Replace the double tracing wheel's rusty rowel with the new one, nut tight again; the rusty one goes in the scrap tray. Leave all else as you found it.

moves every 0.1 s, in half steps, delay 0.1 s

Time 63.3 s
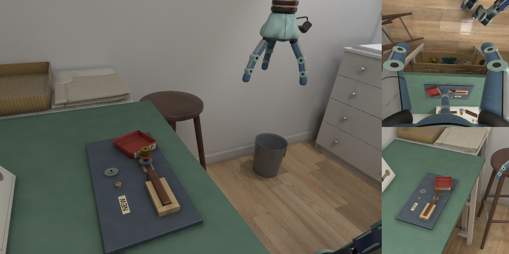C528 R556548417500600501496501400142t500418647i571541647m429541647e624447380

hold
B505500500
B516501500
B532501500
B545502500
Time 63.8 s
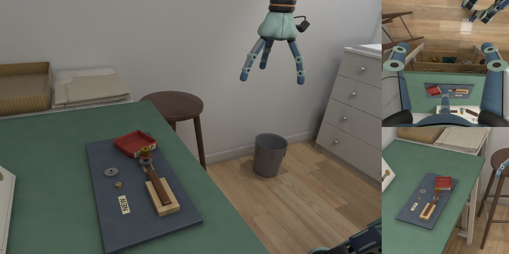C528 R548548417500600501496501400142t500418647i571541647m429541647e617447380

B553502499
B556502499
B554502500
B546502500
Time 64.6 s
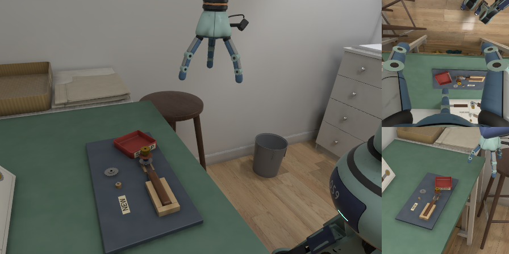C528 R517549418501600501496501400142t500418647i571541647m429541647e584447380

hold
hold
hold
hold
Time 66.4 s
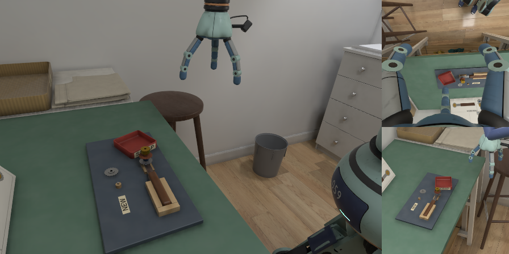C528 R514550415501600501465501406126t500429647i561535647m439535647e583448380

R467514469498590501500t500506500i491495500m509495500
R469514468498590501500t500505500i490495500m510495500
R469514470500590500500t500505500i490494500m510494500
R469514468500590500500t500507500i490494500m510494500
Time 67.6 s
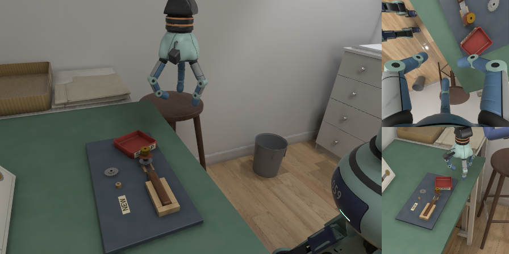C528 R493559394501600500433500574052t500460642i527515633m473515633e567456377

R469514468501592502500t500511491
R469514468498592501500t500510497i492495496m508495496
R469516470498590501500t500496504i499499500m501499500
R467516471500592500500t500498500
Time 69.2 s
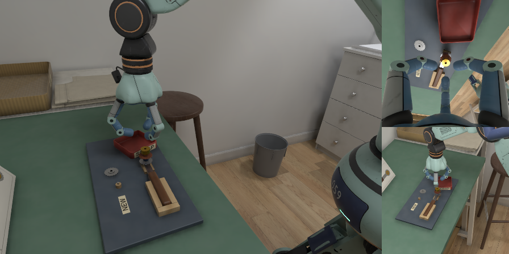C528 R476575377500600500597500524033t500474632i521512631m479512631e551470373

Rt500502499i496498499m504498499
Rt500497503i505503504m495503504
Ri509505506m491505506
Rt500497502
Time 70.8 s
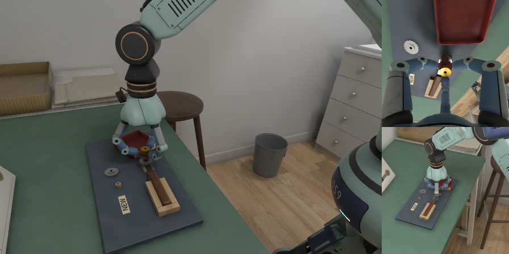C528 R478587376500600500597500526032t500476633i521512633m479512633e547474372

Rt500505500i494496500m505497500
Rt500503500i495497500m505497500
Rt500503500i499500500m503498500
Rt500503500
Rt500501498i495498497m504498497
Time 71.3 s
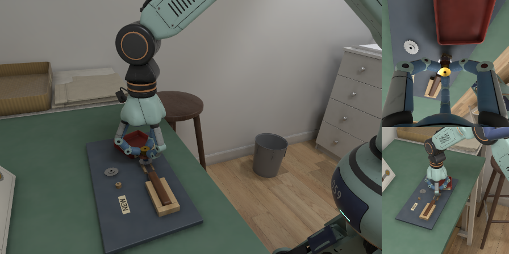C528 R478586376500600500597500526019t500482633i515509633m486508634e547474372

Rt500505496i489494493m509495493
R500500500500498500500t500507495i487492491m512493491
R499502498500484500500i489493492m511494492
R499502498500470500500
R499502498500464500500
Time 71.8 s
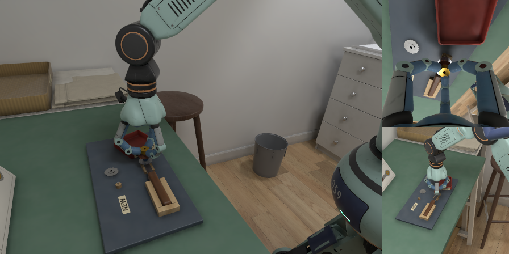C528 R477587376500600500593500537016t500483632i513507632m486507632e547474372

R499502498500464500500t500508495i488493492m513494491
R500502500500462500500t500509494i487492490m515494489
R500500500500462500500t500508495i489491491m514496491
R500500500501464502500t500506497i491492494m512498494
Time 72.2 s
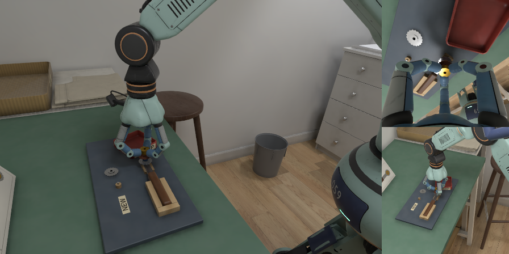C528 R478587376501600500579499561015t500483631i512509632m486504631e547474372

R500500500501464502500i492491493m512499494
R498500501500464500500t500506496i491489492m513500493
R498500501500462500500t500508496i490488491m515500492
R498500501500462500500t500509495i489486490m516500491
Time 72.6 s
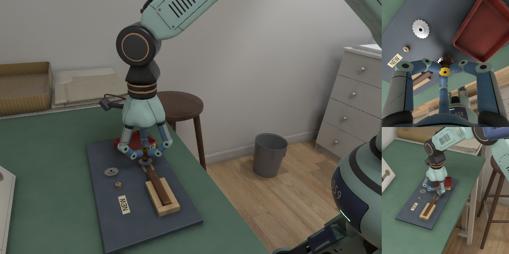C528 R478587376500600501559500580015t500483631i511510632m486503631e547474372

R498500501498464501500t500509494i489485489m517500490
R498500501498464501500
R500500500500462500500m517500490
R499500498500462500500
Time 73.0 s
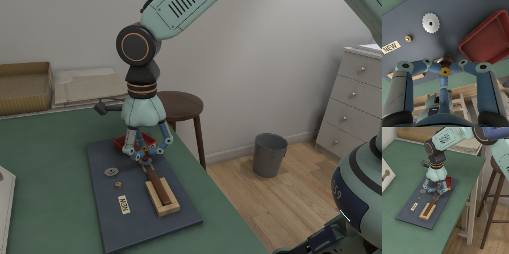C528 R478587376500600500535500594014t500484631i513509632m487505631e547474372

R497500499500462500500
R498500501500464500500
R499500498500466500500i486487488m514498492
R499500498500480500500
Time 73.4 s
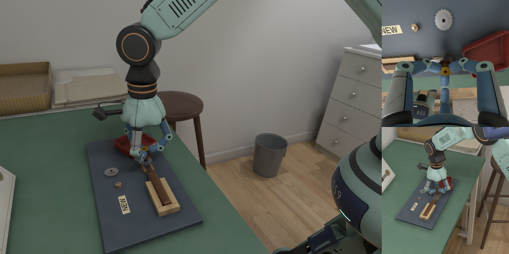C528 R478587376500600500512500599014t500484631i515507632m489506631e547474372

R499500498500492500500
hold
hold
R497500499500456500500t500506496i486491490m509500495
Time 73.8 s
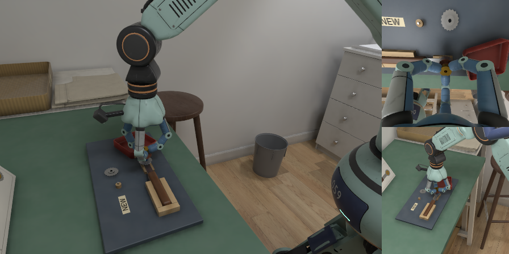C528 R478587376500600500504500600015t500484631i517506633m490507630e548473372

R497500499500410500500t500504498i488493492m507501497
R499500498500394500500t500503499i489494493m505502499
R499500498500392500500t500502499i490494493m504501499
R501500497500390500500t500501499i491494494m503501499
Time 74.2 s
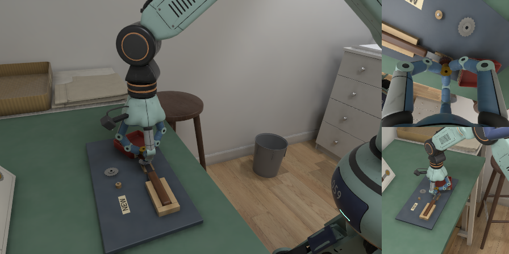C528 R477587376500600500444500583016t500484631i517507633m489508631e547474372

R501502497500392500500m503500499
R501502497500388500500t500501500i492495495m503500499
R501502497500390500500t500501500
R502500499500390500500t500501500i493496495m503499498
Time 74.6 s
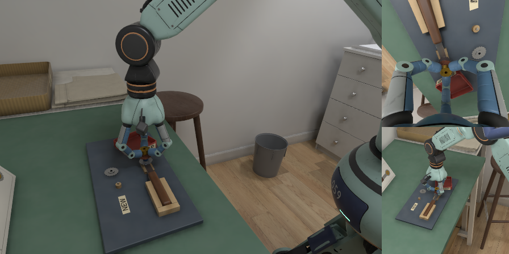C528 R477587376500600500400500506017t500483632i515505632m487510632e547474372

R502500499500392500500i493498496m504498498
R500500500500392500500t500501499
R500500500501392502500
R500500500501392502500i494499497m504498498
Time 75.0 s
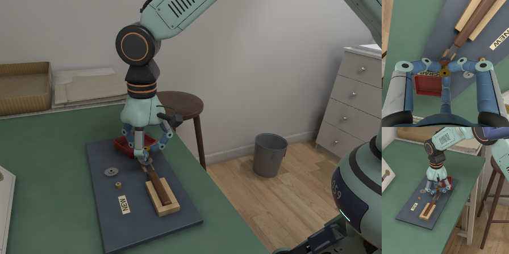C528 R478587376500600500427500431017t500482632i514505632m487509632e547474372

R500500500500390500500
R500500500500390500500m504498498
R500500500500390500500
R500500500501390502500m504498498
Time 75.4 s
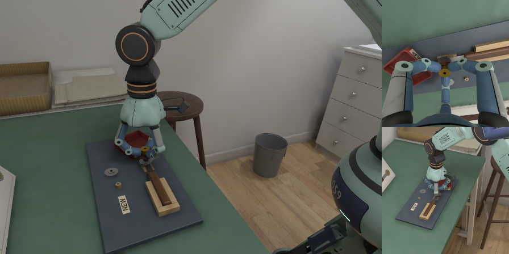C528 R478587376500600500491500400017t500482632i514506632m486509633e547474372

R500500500501390502500
R500500500500392500500
R500500500500390500500
R500502500500390500500
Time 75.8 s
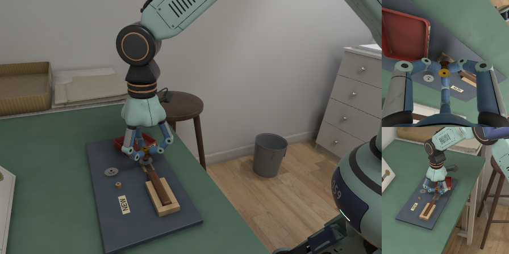C528 R478587376500600500567500426017t500482632i513506632m486508633e547474372

R500502500501400502500
R500500500501436502500
R500500500500476500500i495500498m505497498
hold
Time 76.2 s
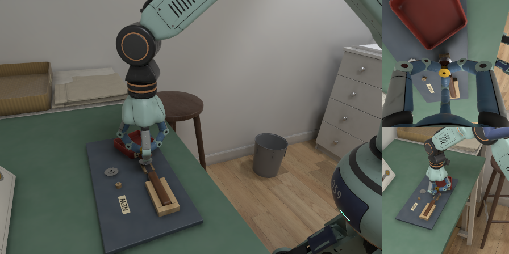C528 R478587376500600500597500475017t500482632i513506632m486508633e547474372

hold
R500500500t500501500i497500499m504498498
R500498500500508500500i499500499m501499499
R500498500500546500500t500499500i501500500m499501500
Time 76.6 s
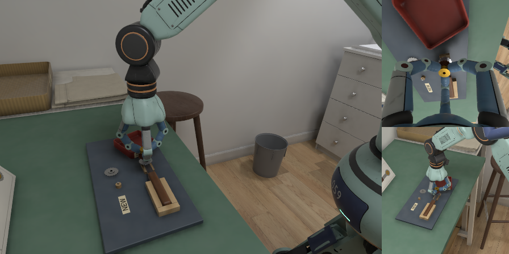C528 R478587376500600500595500469018t500481632i514506632m485508633e547474372

R501500502500584500500t500497500i503502500m497502500
R501500502500602500500t500495500i504503500m496502500
R500500500500606500500t500495500i507505500m494503499
R500500500499606498500t500497500i505504500
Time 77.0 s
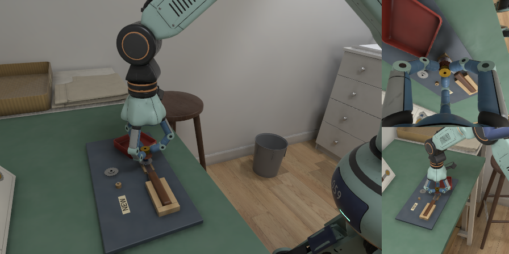C528 R478587376500600500547500412029t500476632i519510632m480511633e548473372

R500500500499608498500t500499500m498502500
R500500500502606499500
R500500500502608499500
R499500498500606500500
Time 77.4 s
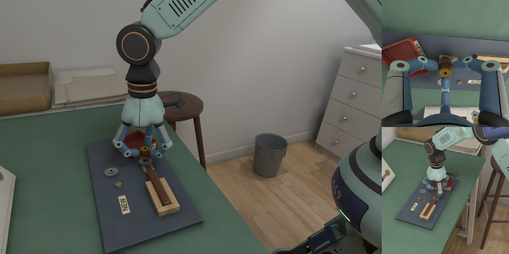C528 R478587376500600501480501402032t500476632i521512632m479512633e548473372

R500500500498608501500
R500500500497606499500
R500500500499608498500
R500500500500606500500
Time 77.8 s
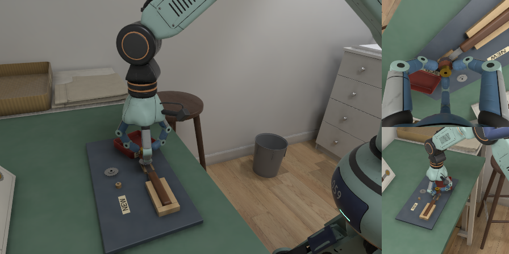C528 R478587376500600500415500447032t500476632i521512632m479512633e548473372

R500500500500606500500
R500500500499606498500
R500500500499608498500
R500500500500608500500
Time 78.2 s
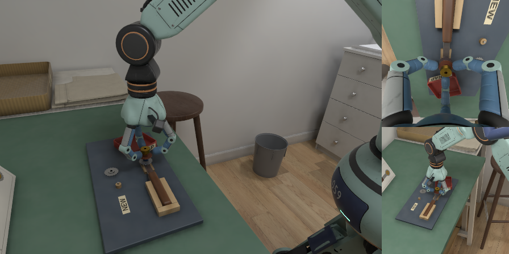C528 R478587376500600500406500533032t500476632i521512632m479512633e547474372

R500500500500606500500
R500500500500608500500
R500500500500604500500
R500500500500608500500
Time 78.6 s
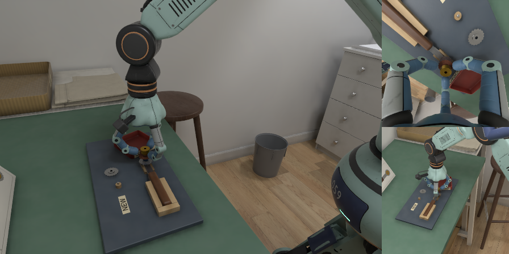C528 R478587376500600500451500587032t500476632i521512632m479512633e548473372

R500500500500604500500
R500500500499608498500
R500500500499606498500
R500500500500608500500
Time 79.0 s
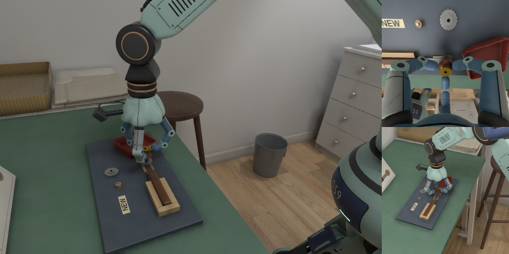C528 R478587376500600500528500596032t500476632i521512632m479512633e547474372

R500500500500606500500
R500500500500604500500
R500500500502600499500
R500500500500564500500
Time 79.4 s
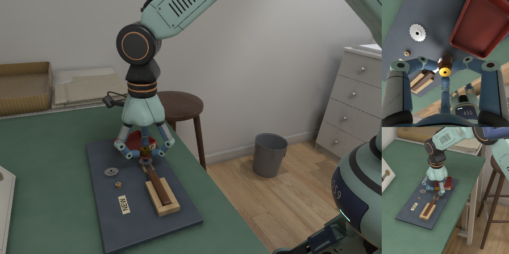C528 R478587376500600500588500548032t500476632i521512632m479512633e548473372

R500500500500520500500
hold
Rt500506501i495498501m504497500
R500500500500500500500i492496501
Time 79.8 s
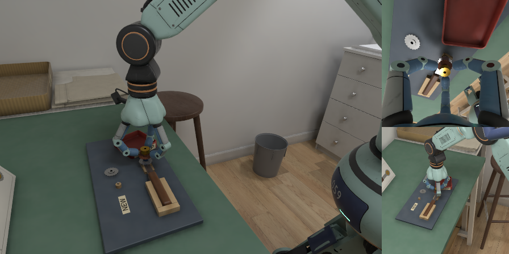C528 R478587376500600500592500540028t500479633i519511633m481511633e548473372

Rt500505500i496498500m504497500
Rt500504500i495497500m505497500
hold
Rt500499499i499499499m501500499
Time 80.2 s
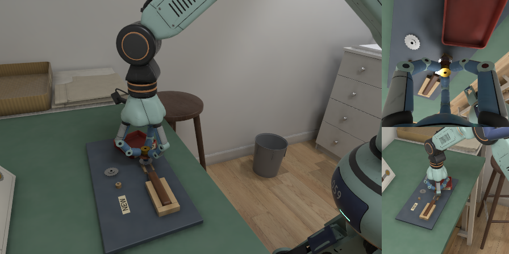C528 R478586376500600500592500540018t500482634i515509634m485509633e548473372

Rt500501498i497498497m502499498
hold
R500500500500492500500t500503498i496498498m503498498
R500500500500456500500t500502499
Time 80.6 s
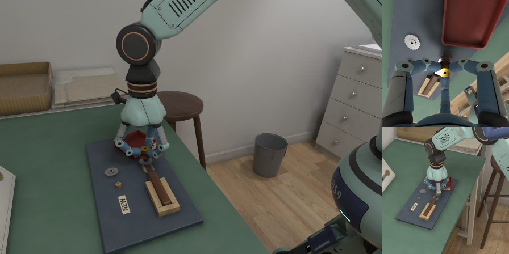C528 R478587376500600500591500542018t500482632i514508632m485508632e548473372

R500500500500416500500
R499498498500398500500t500502499
R499498498500392500500t500503499m504498498
R500500500500394500500i496497498
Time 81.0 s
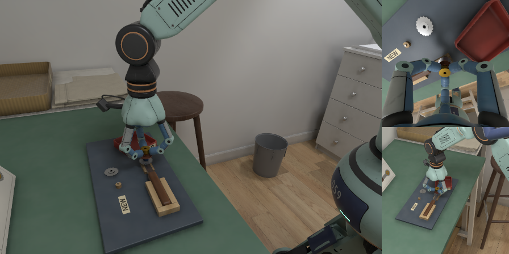C528 R477586376500600500532500595017t500483632i514508632m485508632e547473372

R502500499500394500500
R502500499498394501500i496497497
R500500500498396501500
R500500500501396502500
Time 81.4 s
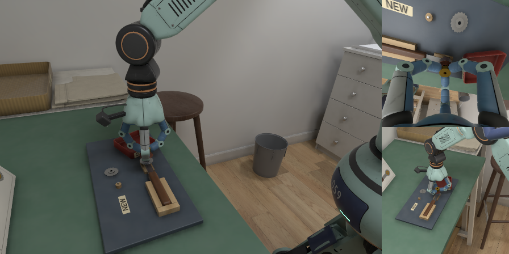C528 R478587376500600500464500593017t500483632i513508632m485508632e547474372

R500500500501392502500
R500500500500392500500
R500500500500394500500
R500500500500392500500
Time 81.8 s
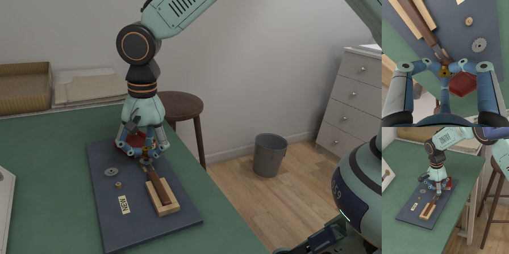C528 R478587376500600500408500539017t500483632i513508632m485508632e548473372

R500498500500394500500
R500500500500396500500
R500500500501394502500
R500500500501394502500
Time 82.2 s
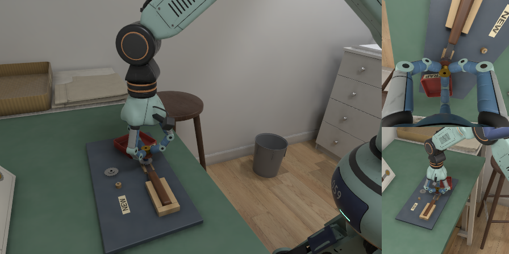C528 R478587376500600500412500452017t500483632i513508632m485508632e548473372

R500500500500394500500
R498500501500392500500
R498500501500392500500
R500500500500394500500
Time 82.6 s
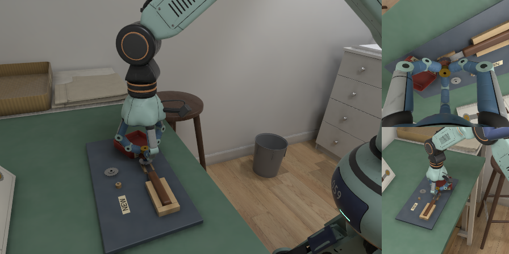C528 R478587376500600500464500407017t500483632i513508632m485508632e547474372

R500500500500392500500
R500500500501394502500
R500500500501396502500
R500500500500394500500
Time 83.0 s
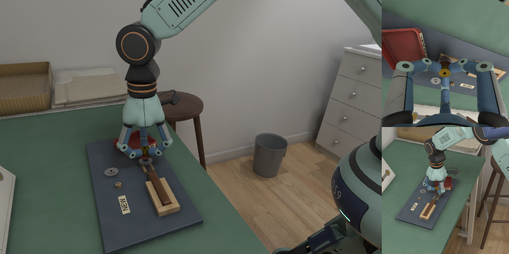C528 R478587376500600500543500410017t500483632i513508632m485508632e548473372

R500500500500394500500i497497498
R500500500500392500500
R502500499500402500500
R502500499500438500500
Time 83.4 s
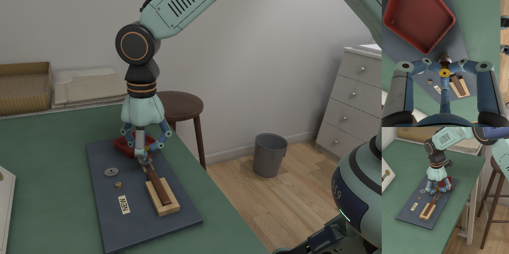C528 R478587376500600500594500466017t500483632i514507632m485508632e547474372

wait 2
Rt500502499i498499499m503499499
Rt500501499m502499499
R500498500i499500500m501500500
R500498500500506500500t500499500i501500500m499500500
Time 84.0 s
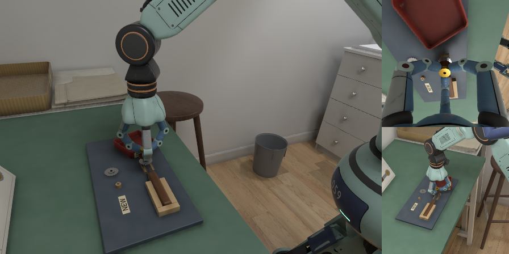C528 R478586376500600500597500475018t500482632i514507632m485508632e548473372

R500498500500544500500t500497500i503501500m497502500
R500498500500584500500t500495500i504502500m496502500
R500500500500602500500t500495500i506504500m495503500
R500500500500606500500
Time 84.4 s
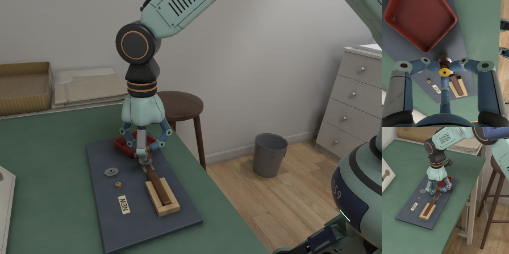C528 R478586376500600500572500430027t500478633i518509633m481510633e548473372

R500500500500608500500
R500500500500608500500i501501500
R500500500499608498500
R498500501499606498500
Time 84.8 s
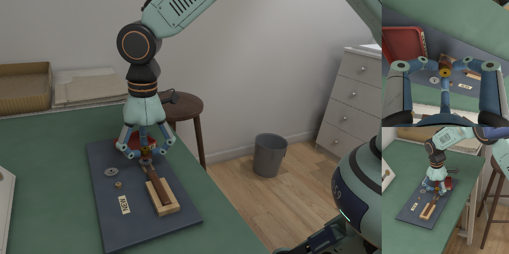C528 R478586376500600500499500400032t500476633i521512633m479512633e548473372

R498500501500606500500
R500500500500606500500
R502500499499606498500
R500500500499606498500
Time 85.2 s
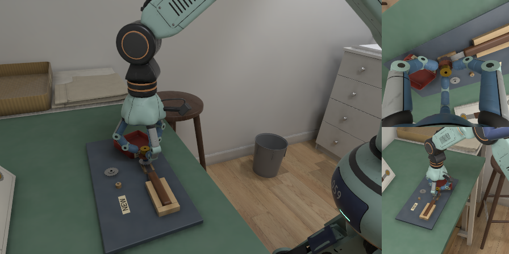C528 R478586376500600500428500431032t500476633i521512633m479512633e548473372

R500500500500608500500
R500500500500606500500
R500500500500608500500
R500500500500606500500
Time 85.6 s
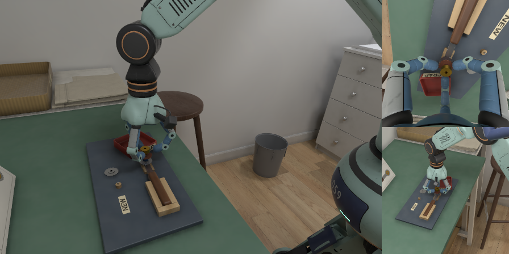C528 R478586376500600500400500505032t500476633i521512633m479512633e548473372

R500500500499606498500
R500500500499606498500
R500500500500606500500
R500500500500608500500
